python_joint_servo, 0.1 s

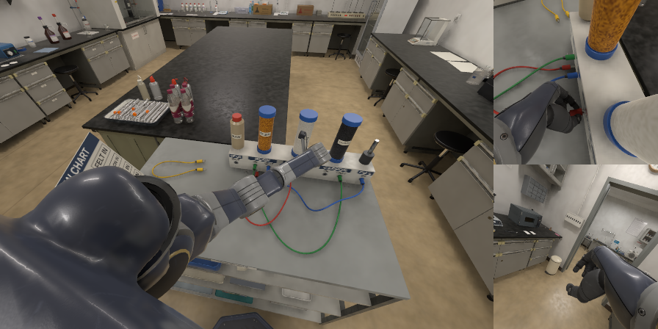R joints 80 15 -49 124 -62 -108 64, 196 -542 261, -11 -53 -84, -56 -66 50, 15, tips 15 26 124, 15 69 126, 7 43 74, -10 40 66, -22 39 59. L joints 3 56 -31 30 -4 -84 159, 669 263 49, 57 6 -82, 59 -72 36, 0, tips 12 -39 123, 15 -62 125, 7 -45 62, -10 -43 56, -22 -42 51. Torso joints 750. Base. Head 39 46. Camera 91 49 693, 54 44 -72, 63 -78 0
right.servo_j([1.401, 0.258, -0.857, 2.163, -1.081, -1.892, 1.124])
right.gripper.move(0.015)
right.move_thumb(0.015, 0.026, 0.124)
right.move_index(0.015, 0.069, 0.126)
right.move_middle(0.007, 0.043, 0.074)
right.move_ring(-0.010, 0.040, 0.066)
right.move_little(-0.022, 0.039, 0.059)
left.servo_j([0.050, 0.982, -0.542, 0.529, -0.068, -1.471, 2.775])
left.gripper.move(0.000)
left.move_thumb(0.012, -0.039, 0.123)
left.move_index(0.015, -0.062, 0.125)
left.move_middle(0.007, -0.045, 0.062)
left.move_ring(-0.010, -0.043, 0.056)
left.move_little(-0.022, -0.042, 0.051)
torso.move(0.750)
base.move(0.000, 0.000, 0.000)
head.move(0.679, 0.802)

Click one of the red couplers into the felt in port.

right.servo_j([1.396, 0.262, -0.858, 2.157, -1.082, -1.897, 1.127])
right.gripper.move(0.016)
right.move_thumb(0.015, 0.025, 0.125)
right.move_little(-0.021, 0.039, 0.060)
left.servo_j([0.024, 1.032, -0.535, 0.437, -0.064, -1.417, 2.775])
left.move_thumb(0.019, -0.068, 0.108)
left.move_index(0.022, -0.028, 0.109)
